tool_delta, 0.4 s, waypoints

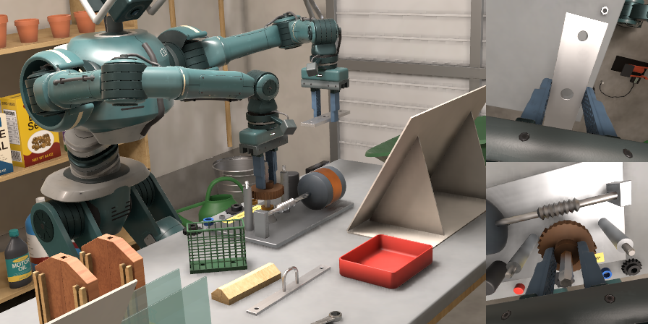R 21 521 1671, 1 100 0, -63 1 -78, 28. L 181 454 1967, 0 100 0, -78 0 63, 40. Base. Camera 625, -2 27 96, 100 6 0

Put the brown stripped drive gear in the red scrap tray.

R504505410500500501473 L500500499500500500490 B500500500
